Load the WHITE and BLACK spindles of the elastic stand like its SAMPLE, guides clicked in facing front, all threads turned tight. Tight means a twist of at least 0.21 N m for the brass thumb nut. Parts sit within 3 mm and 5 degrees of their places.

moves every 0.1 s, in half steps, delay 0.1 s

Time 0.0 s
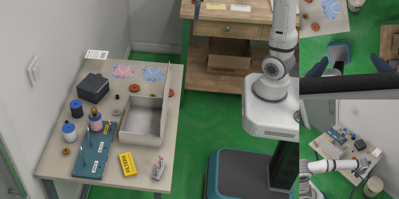C544 R551713619500600500518500598110e618634557

hold
R509488495
R522468487
R554456469
R592462449
R622476433
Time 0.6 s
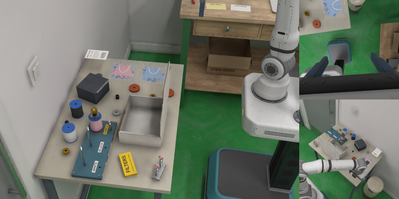C544 R558707615500600500518500598110e623633553

R633490426
R624498429498502498500
R609502437
R582502451
R558502466
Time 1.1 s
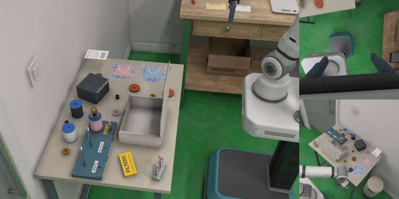C544 R588705598499600500519500598110e645634529

R532500482
hold
R502500500
hold
hold
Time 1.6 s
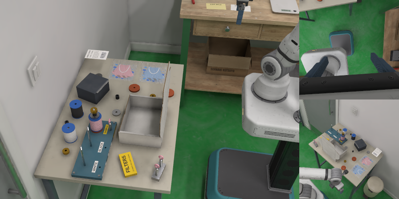C544 R594705595500600500519500598110e650637521

R500498500
R500488500e502490500
R500472500e502472500
R500456500e502458500
R500448500e502454498
R500446500e502456498
R500452500e502456500
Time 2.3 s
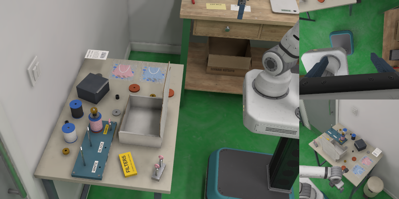C544 R594697595500600500519500598110e650630521

R500464500e500456500
R498482500e500466502
hold
R500500500
hold
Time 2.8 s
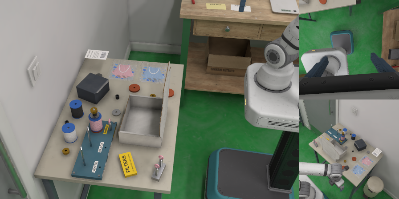C544 R594690595500600500519500598110e650621521

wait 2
B500500501
B500500505
B500500512
B500500523
B500500534
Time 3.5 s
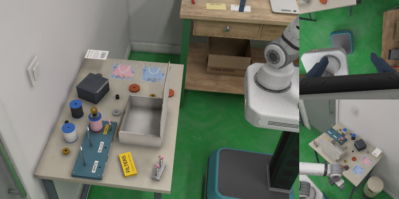C544 R594689594500600500518500598110e650621521

B500500545
B500500555
R500500500 B500500565
R498500498 B500499573
B500499581
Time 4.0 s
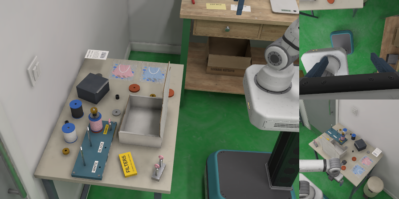C544 R588689587500600500506500600110e652621521

B501499589
B501499598
B501498605
B500497613
R502500502 B501498620
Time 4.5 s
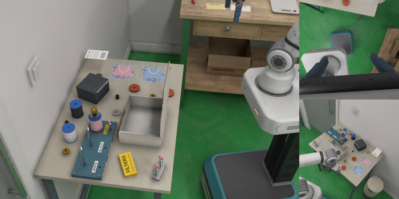C544 R579689573500600500484500599110e656621523

B501498624
R497500492502498500500 B500495624
B499494625
B502498624
B502496625
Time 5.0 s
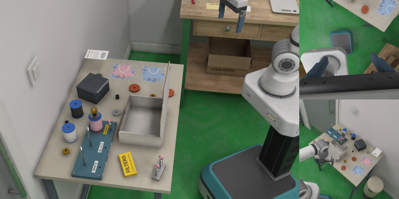C544 R574689550500600500453500588110e663621526

B497490614
B500493610
B501497610
R501500478 B498491603
B498489597
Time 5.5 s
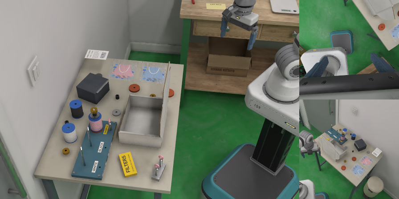C544 R576690520500600501426499567110e667621530

B501495588
B502493588
B501488578
R491500523 B503490576
B504492575
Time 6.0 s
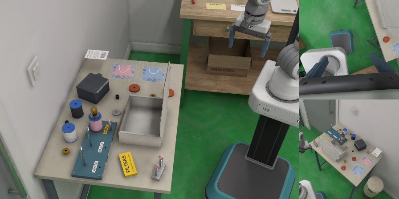C544 R582689509500600500412500547110e670621538

B503488566
R495498509498502500500 B503487558
B504489550
R507500489 B504488545
R504500497 B503486534
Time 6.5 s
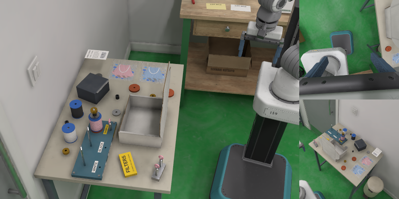C544 R591689495500600500405500532110e671621541

B504487526
hold
B507486504
B512486486
B518486467
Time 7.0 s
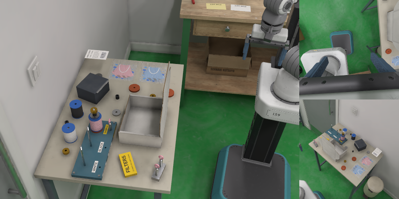C544 R592689494500600500404500529110e671621542

R497502496 B524486451
B530487438
B533488428
B533489421
R502500502 B531490420
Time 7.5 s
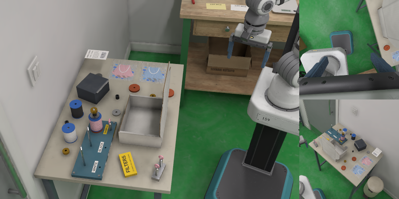C544 R577690493500600500412500547110e665621527

B531489425
B526490435
B520492448
B514490467
B509488488
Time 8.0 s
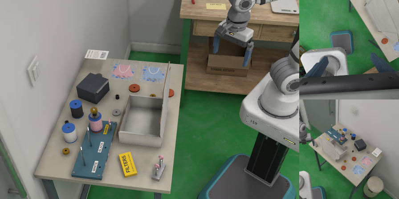C544 R565689498500600500425500566110e657621510

R496502499
R504498499
hold
hold
hold
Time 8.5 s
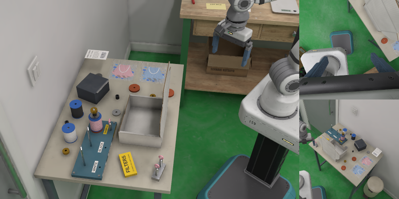C544 R564689498500600500425500566110e656621508

hold
B500500500
B502500495
B507500486
B512500474
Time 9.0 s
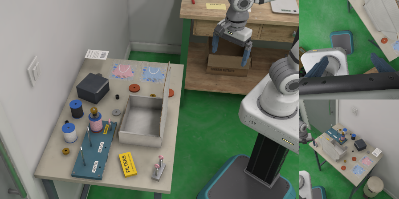C544 R564689499500600500425500567110e656621509

B516500463
B520501450
B525500437
R496502501 B528500426
B530501416
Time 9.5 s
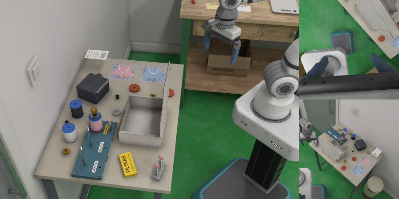C544 R554689502500600500435500576110e648621501

B531501405
R502498502 B534499394
B535499386
B534500381
B534498377
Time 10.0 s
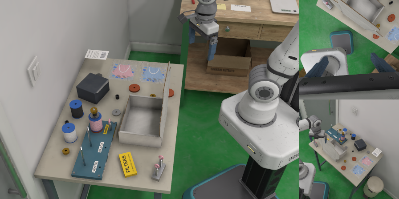C544 R540690511500600500455500589110e631621488

R502500502500502500500 B536495380
B533498387
R504500497 B529500391
B529496400
B527494414
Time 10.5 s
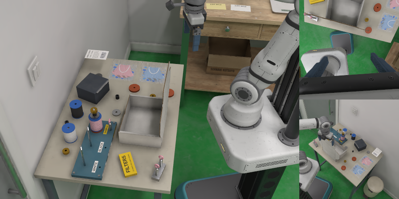C544 R532689526499600500484499599110e611621478

B521498427
B517497437
B514494456
R491502509500498500500 B508495469
hold
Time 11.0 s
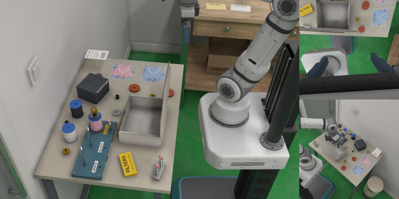C544 R527690539500600500502500600110e596621475

R507496491
hold
hold
hold
hold
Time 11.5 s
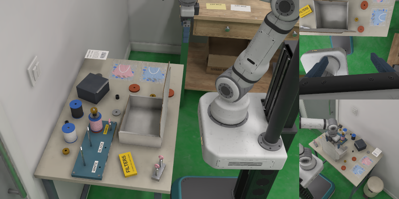C544 R528689539500600500503500600110e595621475

hold
hold
hold
hold
R498502502500500500462 B500500500
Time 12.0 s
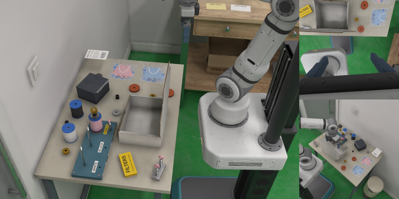C544 R528689538499600500503500600110e595621475

R491518511500500498500
R483538522499502496500
R468560545499504494500
R454576561499506490500
R445590570498506488500
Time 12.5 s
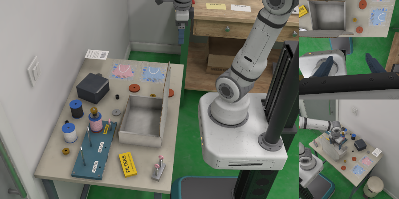C544 R524698545503600500505500600079e589619480

R445598572500508486500
R452604567500508484500
R460610560500510482500
R469616553498510482500
R478622543498510482500
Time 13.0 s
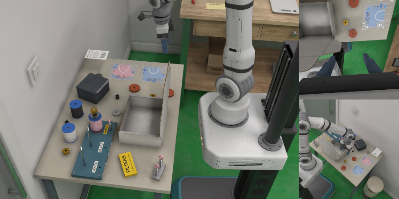C544 R511724561517599498512500599072e562618506

R488626534498510482500
R495630525498510482500
R504632516498510484500
R513632506498508484500
R520630497498508486500
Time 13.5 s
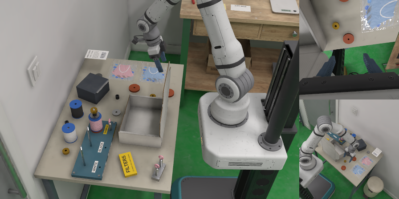C544 R509757568532595493521500598072e538630529

R523624493498506488500
R527608490499506490500
R525588489499504492500
R521562491499502496500
R513540494
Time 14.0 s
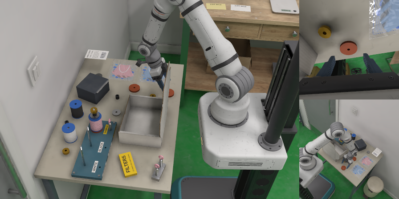C544 R515785567541591489526500597072e522647544

R508518499
R504506499500500500500
hold
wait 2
R500502500
R500506500
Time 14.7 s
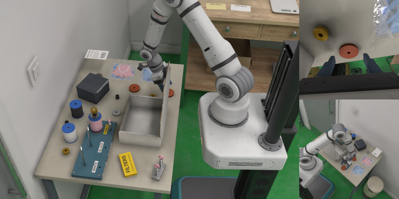C544 R517789566541591489526500597072e520651547

R500510500
R500512500
R502512500
R502512500
R504512499
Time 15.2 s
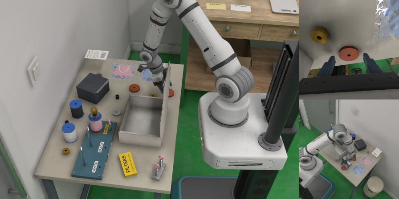C544 R517792566541591489526500597072e519652548

R504512499
R506510499
R506508499
hold
hold
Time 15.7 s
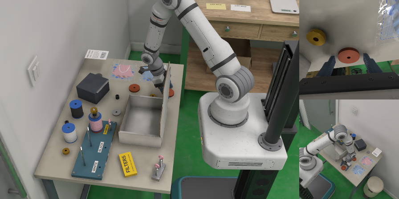C544 R518794566541591489526500597072e518654550

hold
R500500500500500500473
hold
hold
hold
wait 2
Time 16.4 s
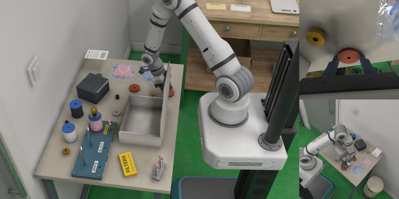C544 R518794566541591489526500597051e518654550

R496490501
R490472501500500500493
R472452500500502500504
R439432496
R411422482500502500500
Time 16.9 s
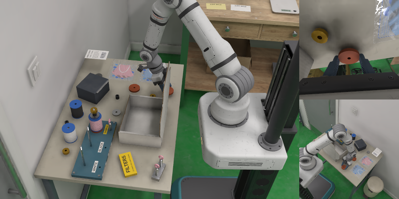C544 R515789566541591489526500596051e519651547

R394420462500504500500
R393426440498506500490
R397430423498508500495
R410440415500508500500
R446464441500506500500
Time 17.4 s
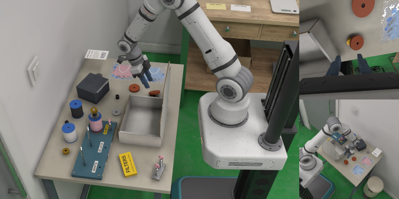C544 R491770554540591487530500595042e516644532

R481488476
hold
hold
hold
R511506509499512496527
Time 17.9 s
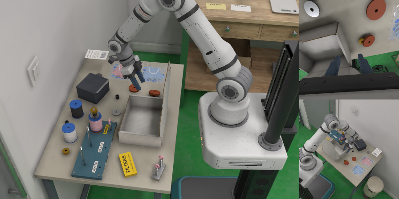C544 R484765547540591486533500595045e515642527

R523512523497526494500
R537520533492548489500
R542524539490566485500
R540526541486580484500
R534524540484586484500
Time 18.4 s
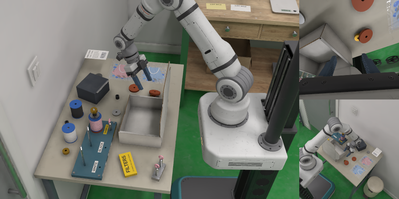C544 R490769553540587470559500580069e516647536

R529526538480588487500
R525528537478588489500
R523534537479588495500
R521540534479584497500
R518546526482572500500
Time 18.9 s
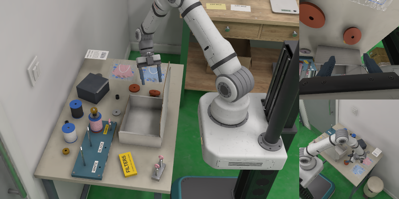C544 R497776563511575435599500517072e525657558

R513546518484558502500
R507540507490540501500
R504530497494524501500
R499516496498510500500
hold
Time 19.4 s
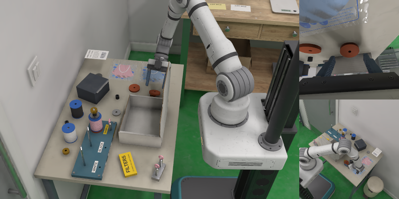C544 R500787567478566428596500471072e533666571

hold
hold
R500500498
R501504496498498500500
R501506496498496502500
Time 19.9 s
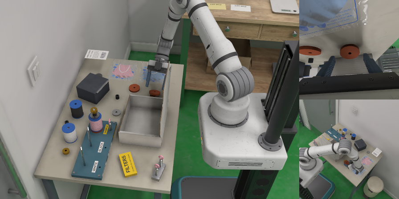C544 R500788566478566428595500470072e534666571

R501510494498494502500
R501510494498496500500
R499510492498498500500
R499508492
R499508490
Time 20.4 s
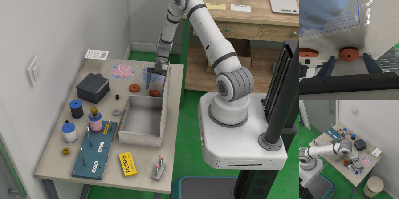C544 R500790565479565427596500473072e532668572

R499506490
R497506492
hold
R500502498
hold
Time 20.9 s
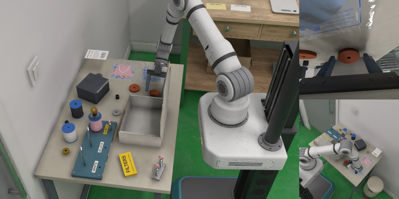C544 R500791563479565427596500473072e531669572

hold
R500500500500500500473
hold
hold
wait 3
R500498500
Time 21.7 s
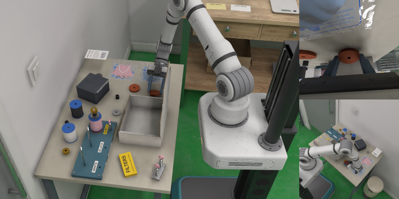C544 R500791563479565427596500473051e531669572

R500486500
R500466500500498500493
R492442487502494500504
R480424468504488497500
R462414443506482497500
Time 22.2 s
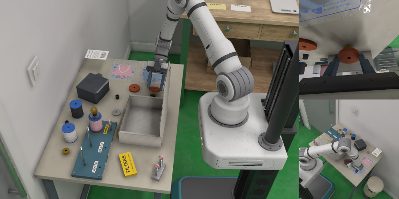C544 R499783562481565427597500475051e532664569

R447414422508474499500
R439424409508468499500
R435434404510466499500
R432442402510464501500
R430448402512462500500
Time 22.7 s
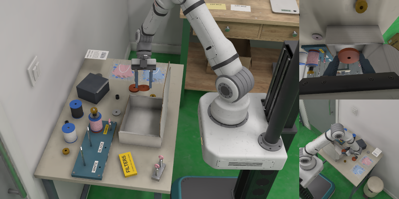C544 R485764540500572430600500500051e524647547

R428454403512460502500
R426460403512460502500
R426466403511460505500
R426470401513458504500
R424474401513458506500
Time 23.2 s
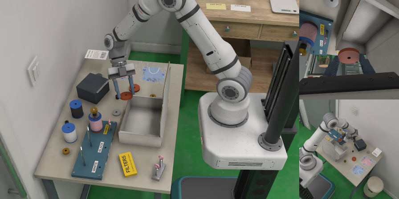C544 R467754515522579443594500535051e515641524

R422480399511460507500
R420486398509462507500
R420490398509464507500
R417498396509466509500
R417504394507468509500
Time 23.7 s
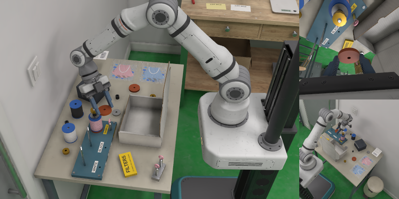C544 R447749489534586461576499565051e504646505

R424514403505474507500
R434520416503480506500
R453522438503486504500
R468520458501492504500
R483514478500496502500
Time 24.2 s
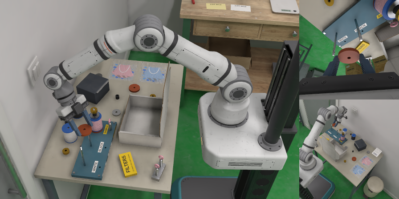C544 R431753467537589472562499579051e493658490

hold
hold
hold
hold
R500498484
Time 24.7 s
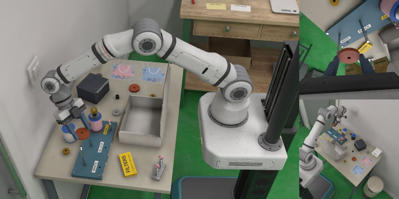C544 R430755465536589472561500579051e491661489

R498500468
R498504454
R496508452
R497512462
R499514476
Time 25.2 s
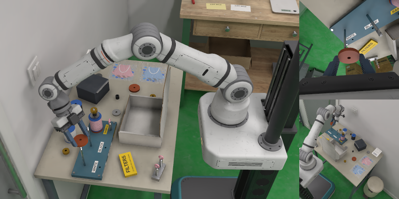C544 R429755456536589473561500579051e491662485

R501514490
R500510498
R500508500
R500508500
R500510500
